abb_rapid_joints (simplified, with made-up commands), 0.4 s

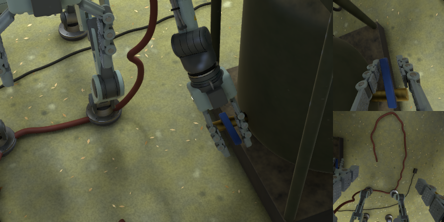R joints 74 7 -90 73 -112 85 -110, 588 47 594, 11 -7 -99, -5 -100 7, 116. L joints 14 15 -26 32 -8 -22 30, 499 359 174, 42 22 -88, 1 -97 -24, 37. Torso joints 221. Camera 1120 39 1120, -61 18 -77, 33 94 -5
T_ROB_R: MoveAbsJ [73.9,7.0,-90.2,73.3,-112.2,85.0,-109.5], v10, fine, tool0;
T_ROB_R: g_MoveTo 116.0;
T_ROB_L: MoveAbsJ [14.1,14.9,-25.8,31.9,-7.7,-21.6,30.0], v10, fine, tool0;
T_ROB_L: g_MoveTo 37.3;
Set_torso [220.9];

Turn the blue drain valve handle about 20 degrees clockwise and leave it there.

T_ROB_R: MoveAbsJ [73.6,6.7,-90.3,72.3,-112.1,84.7,-110.1], v10, fine, tool0;
T_ROB_L: MoveAbsJ [14.7,14.7,-26.1,30.5,-6.5,-20.7,29.2], v20, fine, tool0;
T_ROB_L: g_MoveTo 0.3;
Set_torso [219.0];
